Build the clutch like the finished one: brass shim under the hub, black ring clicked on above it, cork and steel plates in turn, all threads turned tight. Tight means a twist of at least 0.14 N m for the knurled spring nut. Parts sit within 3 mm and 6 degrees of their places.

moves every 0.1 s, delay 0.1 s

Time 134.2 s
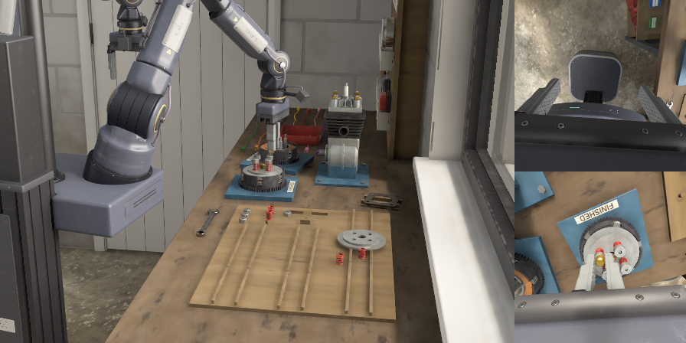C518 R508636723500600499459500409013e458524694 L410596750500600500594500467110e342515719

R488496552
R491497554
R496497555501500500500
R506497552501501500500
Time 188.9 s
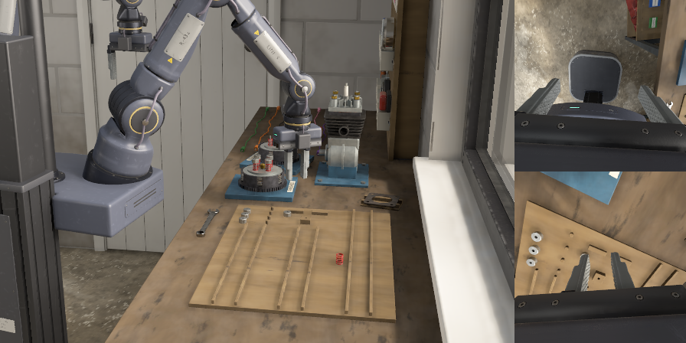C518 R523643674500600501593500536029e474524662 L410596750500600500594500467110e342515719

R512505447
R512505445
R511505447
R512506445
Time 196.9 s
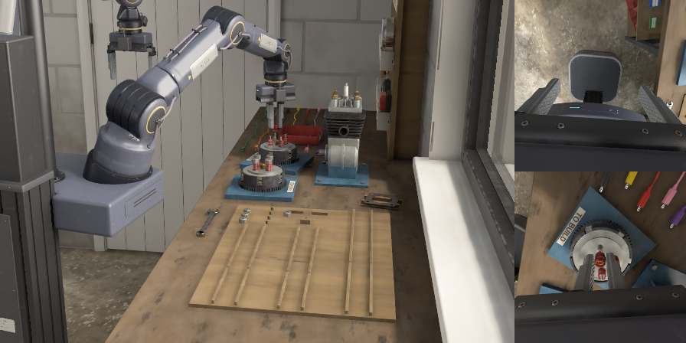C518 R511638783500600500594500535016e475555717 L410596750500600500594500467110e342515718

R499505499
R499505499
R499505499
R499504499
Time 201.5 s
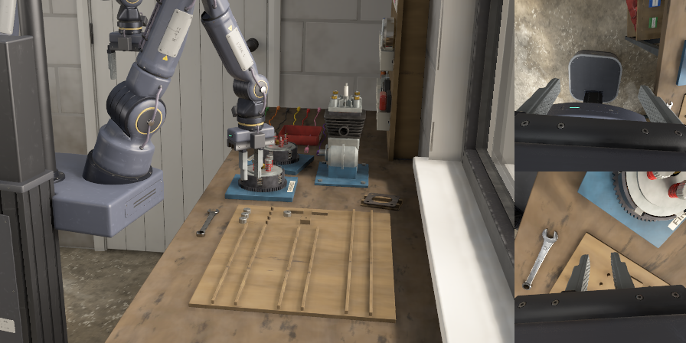C518 R493646681500600500587500550029e463519659 L410596750500600500594500467110e342515719

R494526472
R496523485500499500500
R498514494
hold
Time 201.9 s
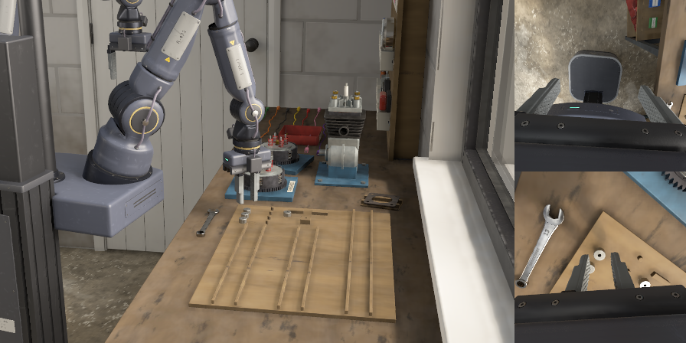C518 R492657671499600500585500552029e471523661 L411596750500600500594500467110e342515719

hold
hold
R499503499
R499507499
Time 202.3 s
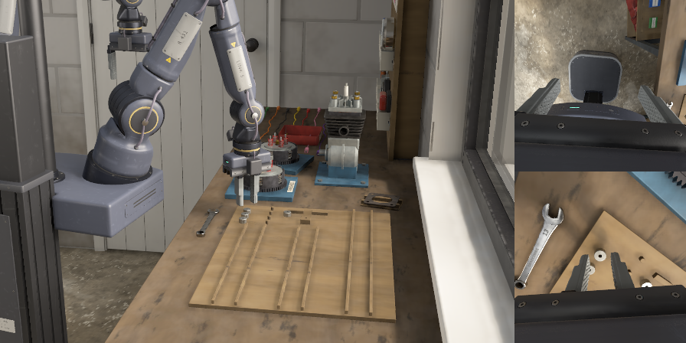C518 R492658671500600500585500552029e472524661 L410596750500600500594500467110e342515719

R499510499
R500510499
R499508499
R499506499
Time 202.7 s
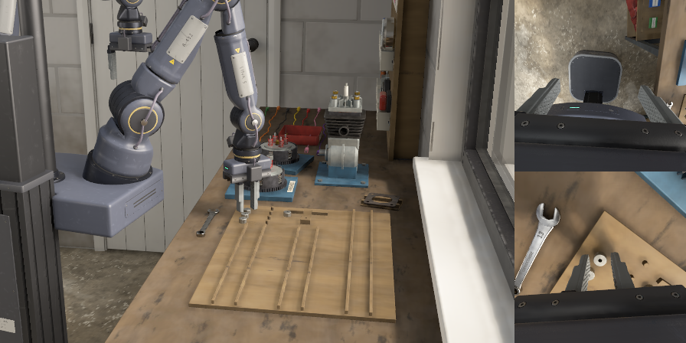C518 R492662670500600500585500552029e476526663 L411596750500600500594500467110e342515719

hold
hold
hold
R499499500500500499480
hold
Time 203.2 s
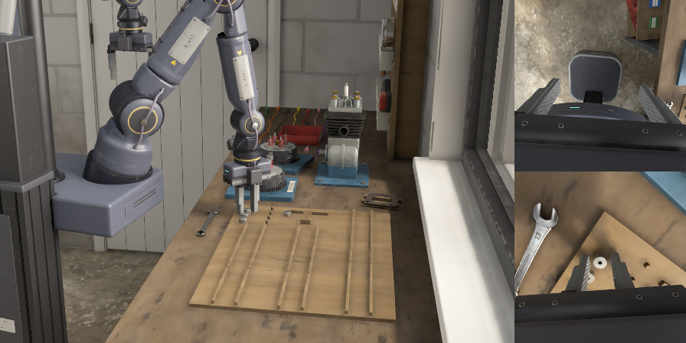C518 R492663670500600500585500552029e478528664 L410596750500600500594500467110e342515719

hold
hold
hold
hold
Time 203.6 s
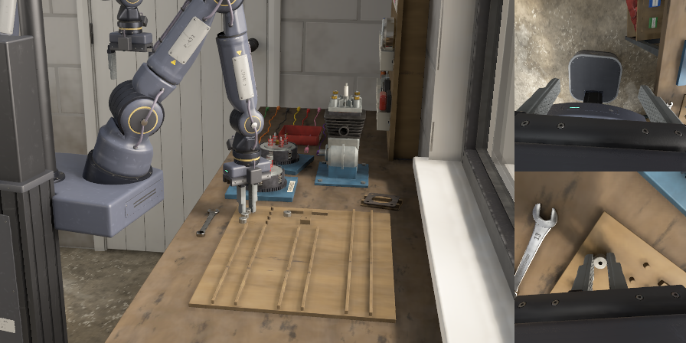C518 R492663671500600500585500552018e478528664 L411596750500600500594500467110e342515719

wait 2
R499489499
R499478500500499500500
R500466508500493500500
R501460518500487500500
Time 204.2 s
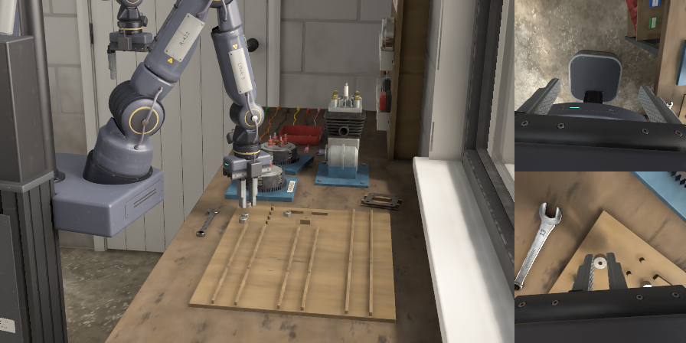C518 R492658671500600500585500553018e474525662 L410596750500600500594500467110e342515719

R503462530500483500500
R505469539500482500500
R506478544500482500500
R506484545500482500500
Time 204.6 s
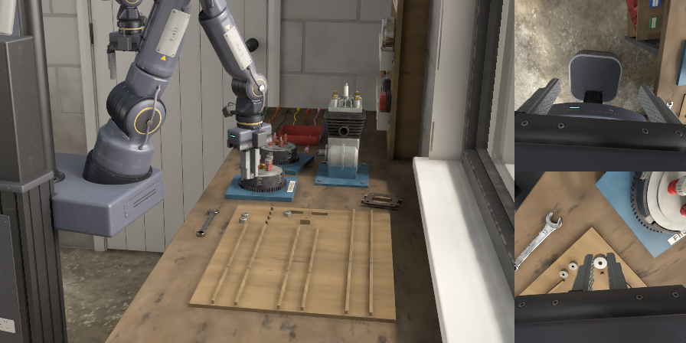C518 R494643685500600500569500572018e462518657 L410596750500600500594500467110e342515719

R506488544500482500500
R506490544500481500500
R505492543501481500500
R505494543501482500500
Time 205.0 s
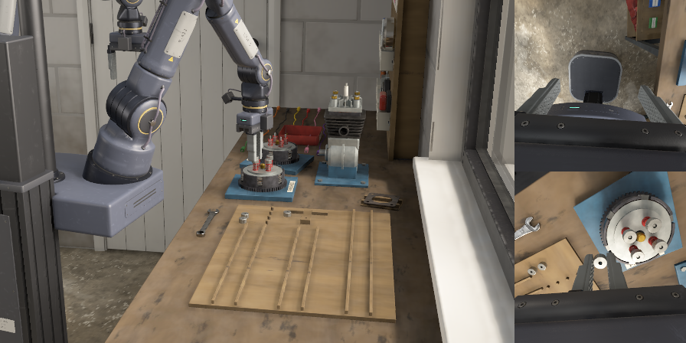C518 R497638704500600499547500588018e465520662 L410596750500600500594500467110e342515719

R505495542500482500500
R505496541500482500500
R506496542501482500500
R506497541501482500500
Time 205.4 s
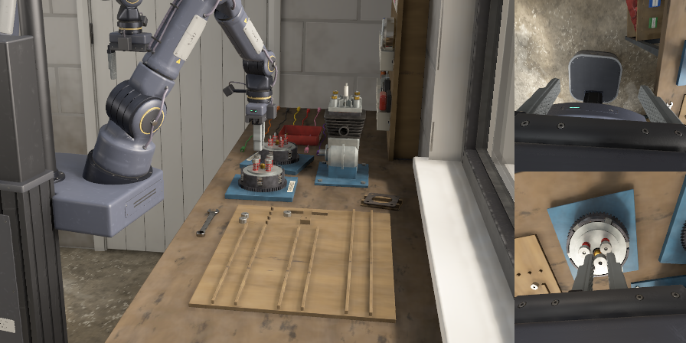C518 R499637722500600500521500598018e470523671 L410596750500600500594500467110e342515719

R505497541500482500500
R505498541500482499500
R506499542501482499500
R506499543501482500500
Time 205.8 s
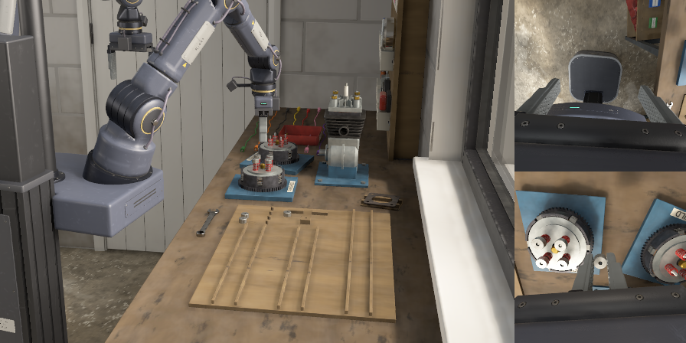C518 R502636740500600499495501600018e475529682 L410596750500600500594500467110e342515719

R506499544500481500500
R507499545500481500500
R510499546500482500500
R514499546501482499500
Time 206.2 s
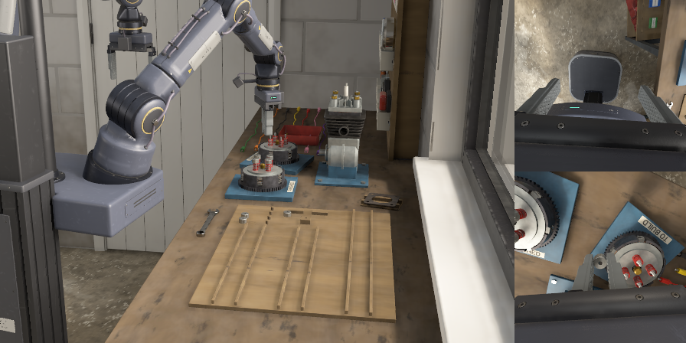C518 R505636759499600499467500595018e480538694 L410596750500600500594500467110e342515719

R522500542501483499500
R529502537501484500500
R526507525501487500500
R518510515501491499500
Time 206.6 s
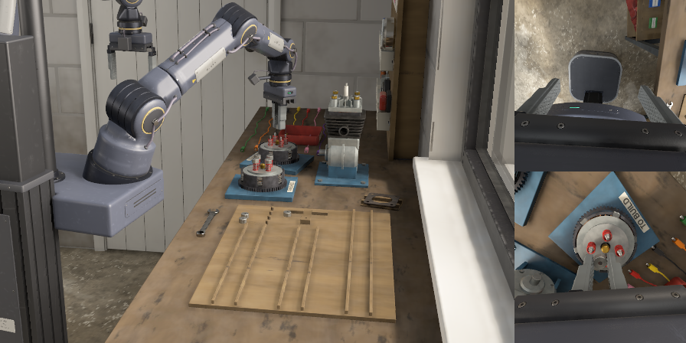C518 R515637776499600500445500584018e483553707 L410596750500600500594500467110e342515718

R508506507500495499500
R502501502
hold
hold
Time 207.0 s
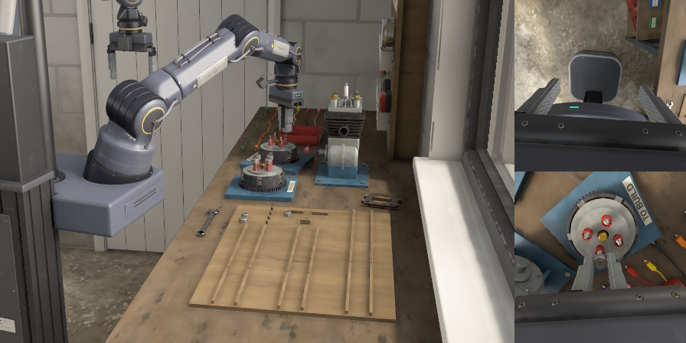C518 R519640779500600500440500580018e485560712 L410596750500600500594500467110e342515718

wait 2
R499499500501495500500
R499500500501489500500
R499501499500486500500
R499501499500487500500
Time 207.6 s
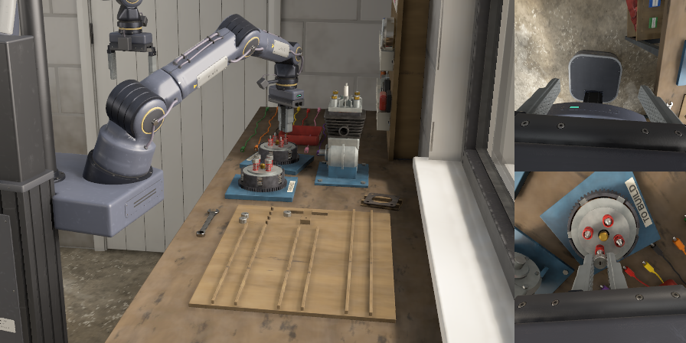C518 R519640779500600500434500575018e485560711 L410596750500600500594500467110e342515718

R499502499500492499500
R499503499
R498504500
R498505499
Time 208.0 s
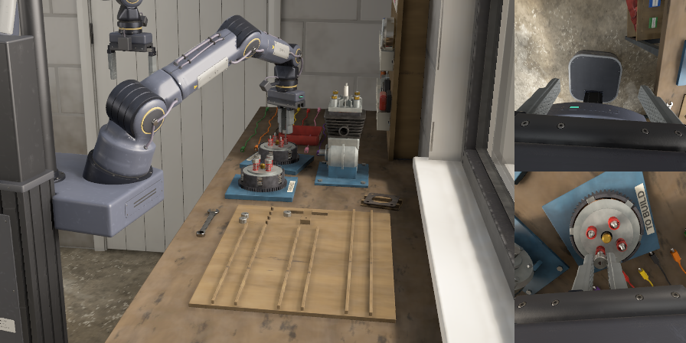C518 R519641779500600500425500566018e485561711 L410596750500600500594500467110e342515718

R499505499
R499504499
hold
hold
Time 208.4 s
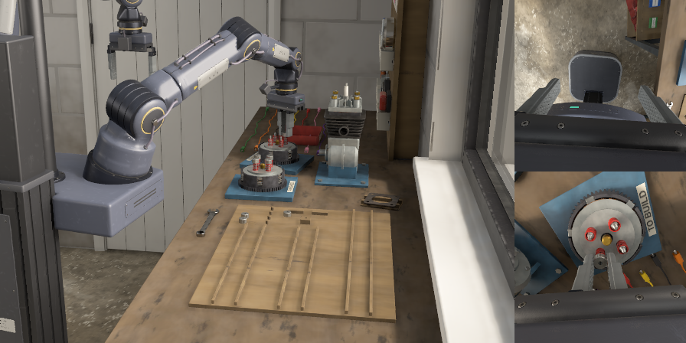C518 R519644779500600500425500566018e486562711 L410596750500600500594500467110e342515718

R499499500500523500500
R499499500500546500500
R499499500500556500500
R499499500500557500500
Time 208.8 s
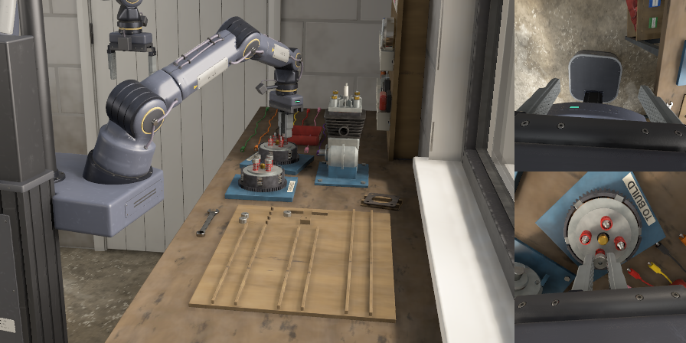C518 R519644779500600500451500587018e485562712 L410596750500600500594500467110e342515718

R499499500500557499500
R499499500500557499500
R499499499500557500500
R499499499500557500500
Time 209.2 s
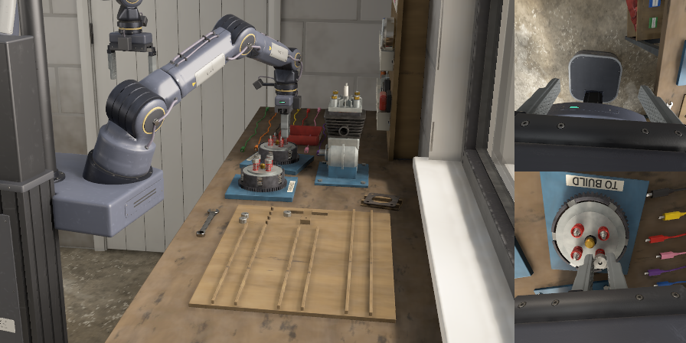C518 R519644779500600500531500595018e482560714 L410596750500600500594500467110e342515718

R499499499500557500500
R499499499500557500500
R499499499500557500500
R499499499500557500500
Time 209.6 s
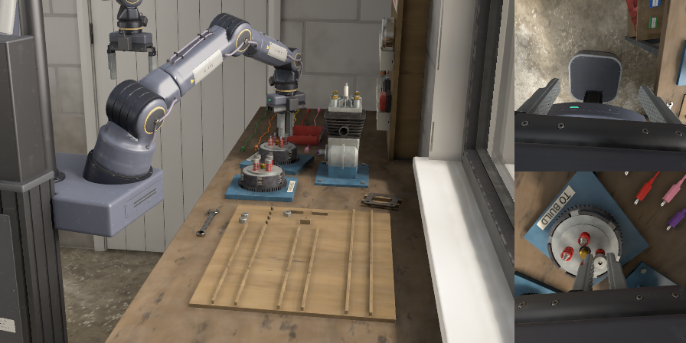C518 R519644779500600500591500541018e479559716 L410596750500600500594500467110e342515718

R499499499500557500500
R499499499500557500500
R499499499500557500500
R499499499500557500500
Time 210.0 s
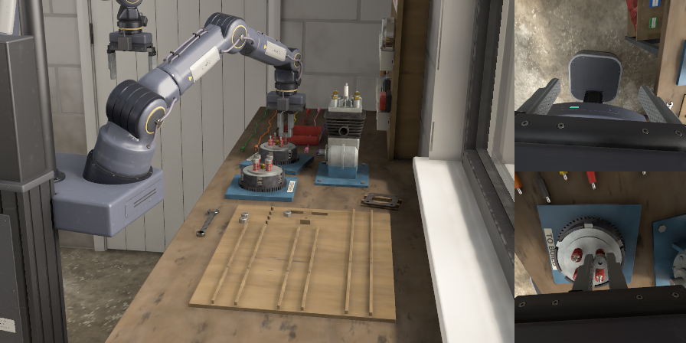C518 R519644779500600500592500460018e476559719 L410596750500600500594500467110e342515718

R499499499500557500500
R499499499500557500500
R499499499500557500500
R499499499500558500500
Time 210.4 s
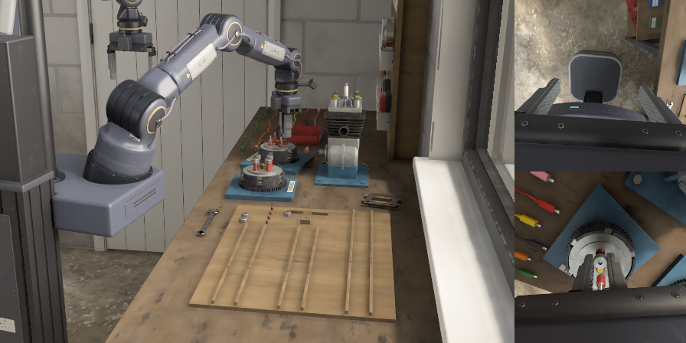C518 R519644779500600500532500405018e473558721 L410596750500600500594500467110e342515718

R499500499500557500500
R499500499500556500500
R499500499500556499500e489503509
R499500499500557499500
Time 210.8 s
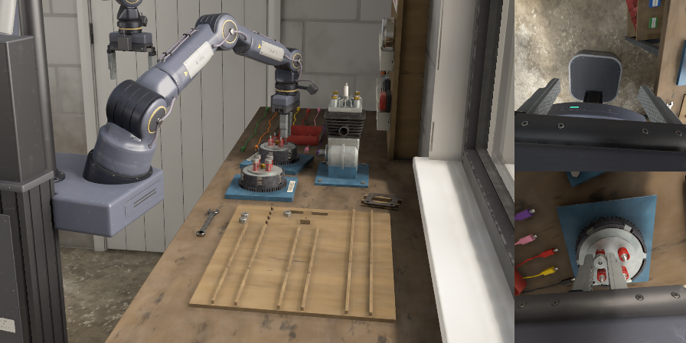C518 R519644779500600500451500413018e470559723 L410596750500600500594500467110e342515718

R499500499500556500500
R499500499500557500500
R499500499500557500500
R499500499500553500510
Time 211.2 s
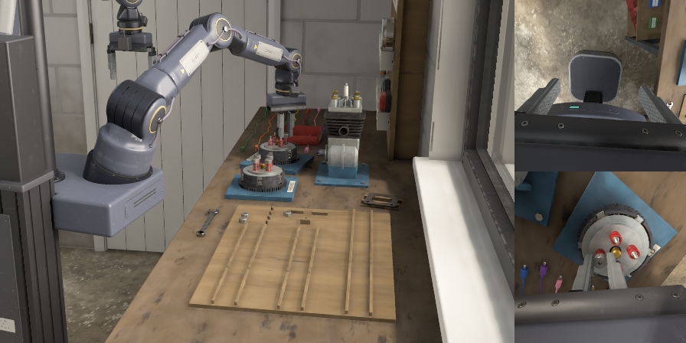C518 R519644779500600500402500479018e466560726 L410596750500600500594500467110e342515718

R499500499500534500507
hold
R499499500500502499500
R499498500500496499500
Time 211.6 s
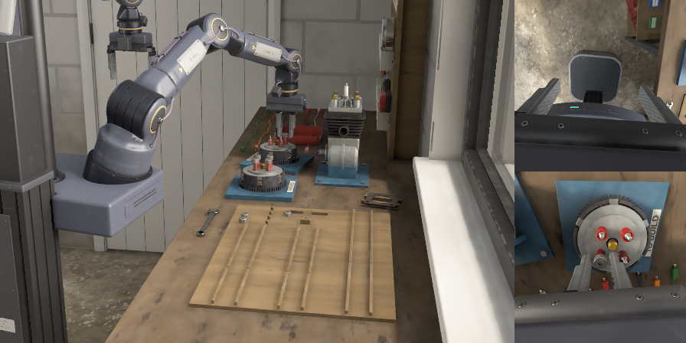C518 R519644779500600500404500529025e465561728 L410596750500600500594500467110e342515718

R499498499500477500500
R499499499500457500500
R499499499500446500500
R499499499500444500500
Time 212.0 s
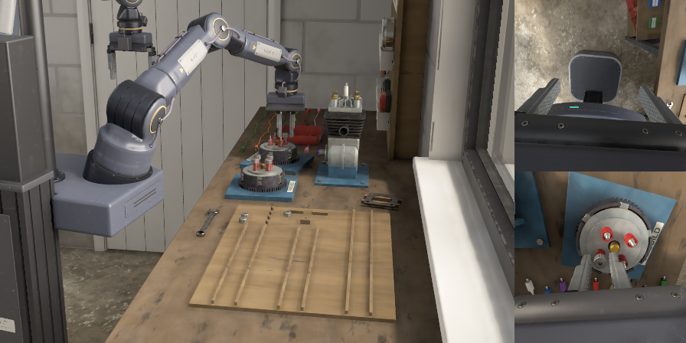C518 R519644779500600500400500498025e466560727 L410596750500600500594500467110e342515718

R499498500500445500500
R499498500500444500500
R499499499500445500500
R499499499500444500500
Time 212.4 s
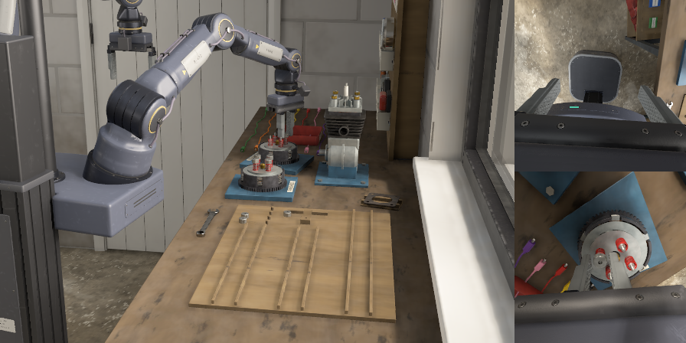C518 R519644779500600500432500426025e469559724 L410596750500600500594500467110e342515718

R499499499500445500500
R499499499500445500500
R499499499500445500500
R499499499500445500500
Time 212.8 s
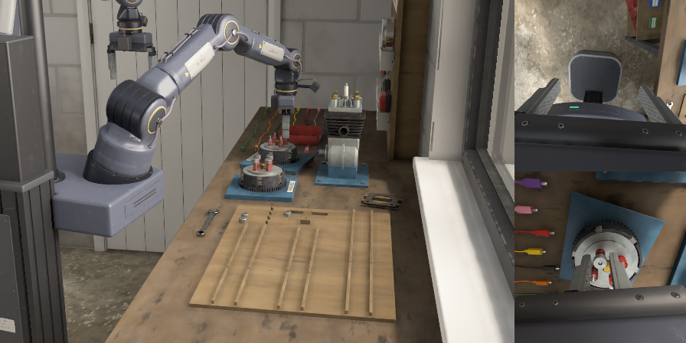C518 R519644779500600500508500400025e472558722 L410596750500600500594500467110e342515718

R499499499500445500500
R499498500500444500500
R499498499500445500500
R498499499500445500500
